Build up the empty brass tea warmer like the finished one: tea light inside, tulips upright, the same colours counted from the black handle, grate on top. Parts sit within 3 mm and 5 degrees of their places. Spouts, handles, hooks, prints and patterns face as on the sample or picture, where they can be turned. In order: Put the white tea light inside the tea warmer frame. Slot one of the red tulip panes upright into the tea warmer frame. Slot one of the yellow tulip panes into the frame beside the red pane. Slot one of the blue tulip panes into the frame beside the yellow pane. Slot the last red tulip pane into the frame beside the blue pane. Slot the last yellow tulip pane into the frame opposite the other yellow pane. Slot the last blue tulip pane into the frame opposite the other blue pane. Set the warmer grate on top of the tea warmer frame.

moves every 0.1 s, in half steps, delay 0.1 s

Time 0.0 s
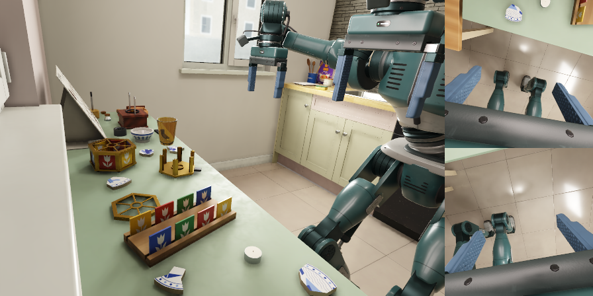C519 R535526454500600500448500585110e554482526 L561513355500600500447500585110e627470319

hold
B501499500
B502496501
B503493502
B505489503
B508486504
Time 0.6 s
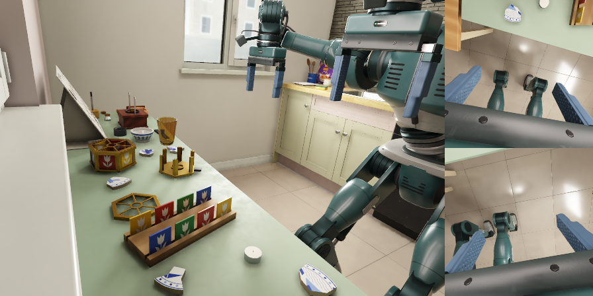C519 R533526455500600500447500585110e552482526 L560513356500600500447500585110e626470320

B510482505
B511479506
B512476507
B514474507
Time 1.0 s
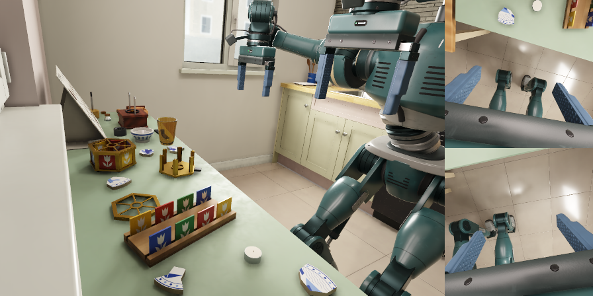C519 R525526457500600500446500584110e543482529 L554513359500600500446500584110e620470324

B515471508
B516469509
B517467509
B519466510
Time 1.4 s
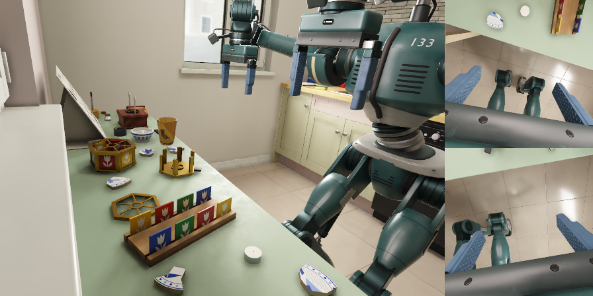C519 R512526461500600500444500583110e529482534 L543513363500600500444500583110e610470331

B519465510
B520463510
B520462511
B520462511
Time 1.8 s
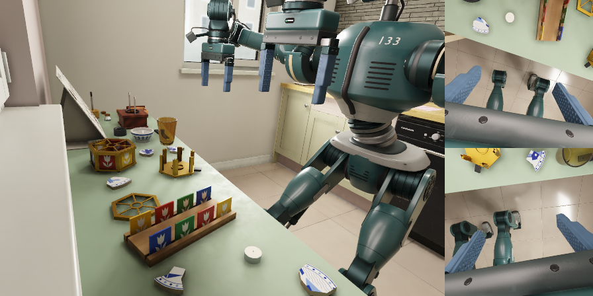C519 R496526466500600500442500581110e510482539 L530513369500600500441500581110e598470338

B520463511
B520463510
B519463510
B518464510
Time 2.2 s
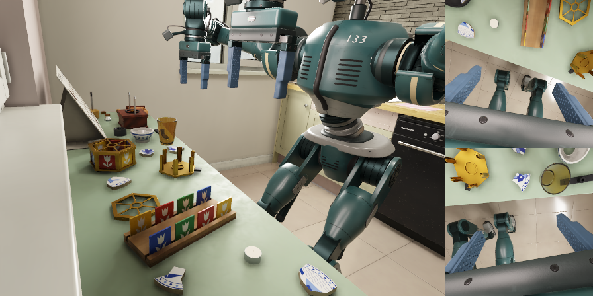C519 R479526470500600500439500579110e490482543 L515513374500600500438500579110e585470346

B518466510
B518468509
B517470509
B515472508
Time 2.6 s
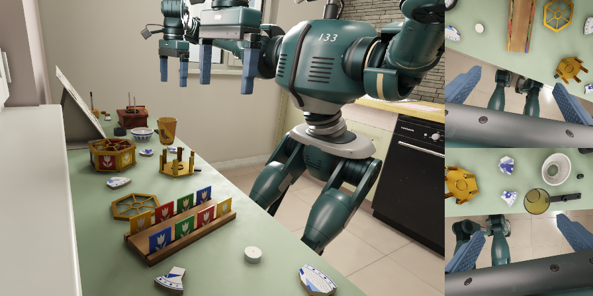C519 R462526474500600500436500577110e472482547 L502513379500600500436500577110e572470353

B513474507
B512476506
B511479506
B509483505
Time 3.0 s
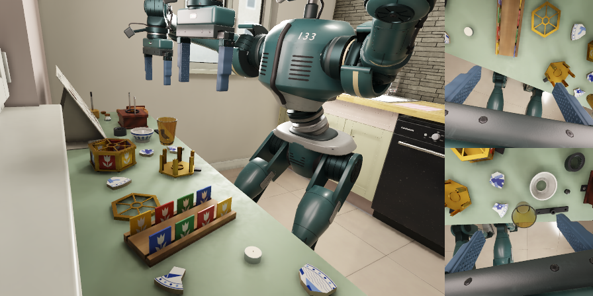C519 R450526476500600500435500576110e457482550 L492513383500600500434500575110e562470358

B507487504
B505490503
B504493502
B502496501
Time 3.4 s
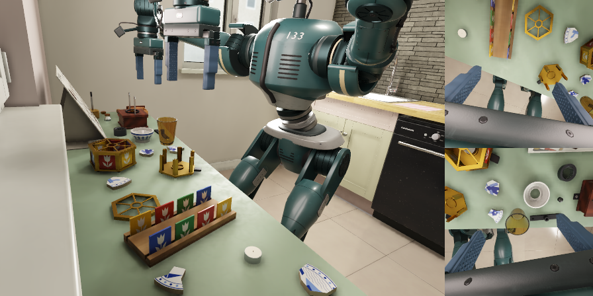C519 R443526477500600500434500575110e450482551 L486513384500600500433500574110e557470361

hold
hold
hold
hold
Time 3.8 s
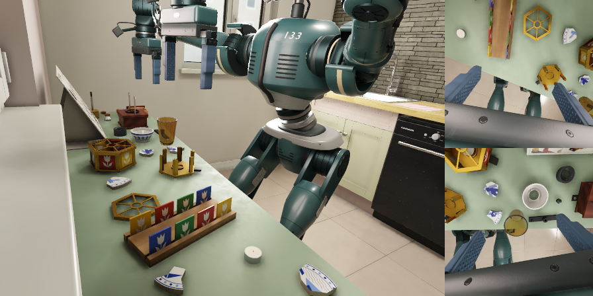C519 R442526477500600500434500575110e449482551 L486513384500600500433500574110e557470361

L507508493500500500460
L515516484500500500460
L527530470500500500460
L538544458500500500460
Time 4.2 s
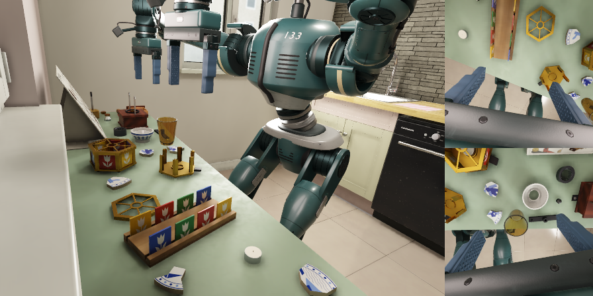C519 R442526477500600500434500575110e449482551 L488515382500600500433500574094e558471360

L547556448500500500460
L552560444500500500468
L553560442
L553560442e562530480
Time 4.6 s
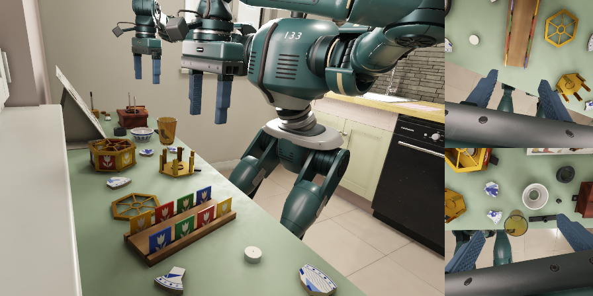C519 R442526477500600500434500575110e449482551 L498528370500600499433500574058e570478353

L553560442e559526485
L553562442e562526488
L553562442
L553562442
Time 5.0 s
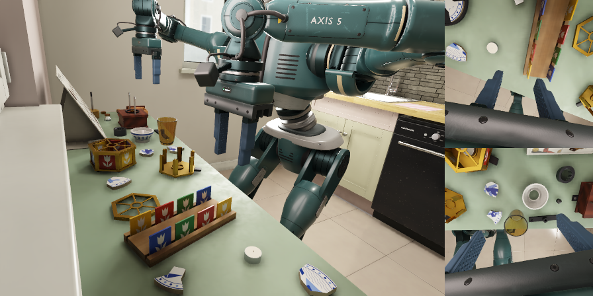C519 R442526477500600500434500575110e449482551 L510541357500600499433500574048e584485349

L549566446
L541572453500500500500
L530576465
L521572479
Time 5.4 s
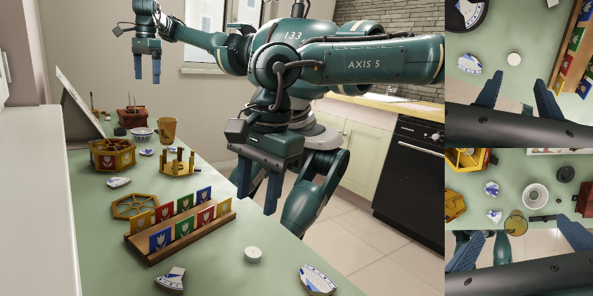C519 R442526477500600500434500575110e449482551 L520557346500600500433500574048e595492349

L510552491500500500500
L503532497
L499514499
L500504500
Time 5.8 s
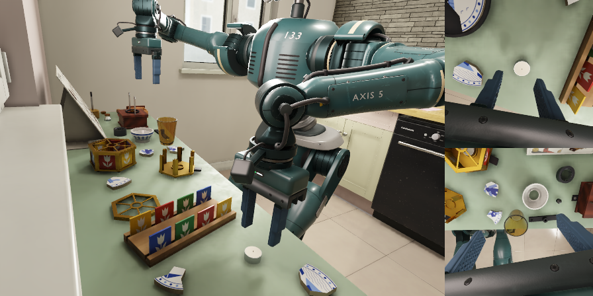C519 R442526477500600500434500575110e449482551 L522567344500600500433500574048e596497349

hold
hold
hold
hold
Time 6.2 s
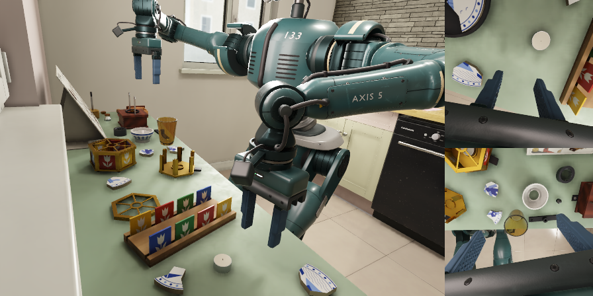C519 R442526477500600500434500575110e449482551 L522567344500600500433500574048e596497349

L492500497500502500500e493494498
L481502493e480494499
L467504487500506500500e463498498
L456504480500508500500
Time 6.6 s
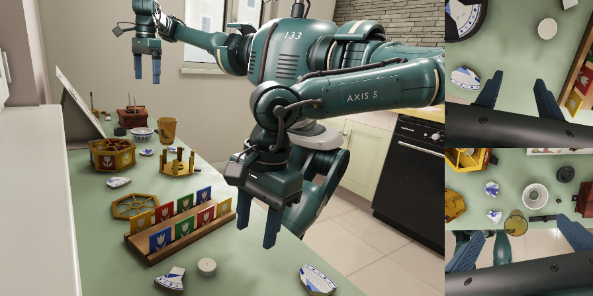C519 R442526477500600500434500575110e449482551 L519568343500600500434500575048e594496348

L450504480500508500500
L452504482500508500500
L463502485499506501500
L478502490499504501500
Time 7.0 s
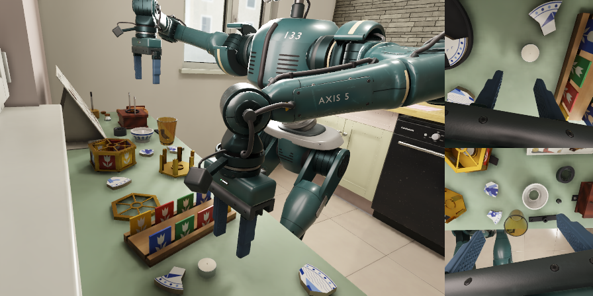C519 R442526477500600500434500575110e449482551 L509569339500600501439500579048e583497349

L490500495
hold
L500500500
hold
L499500499500500500497
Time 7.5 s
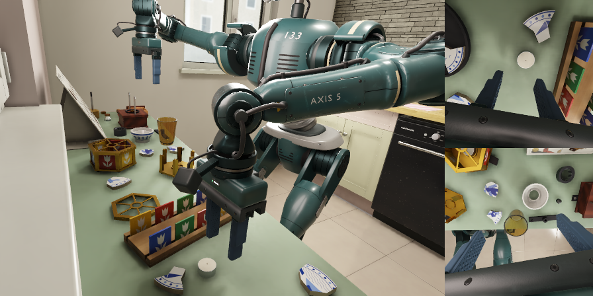C519 R442526477500600500434500575110e449482551 L507569338500600500440500580048e580498349

L492502497
L485504495
L478514490
L472524490
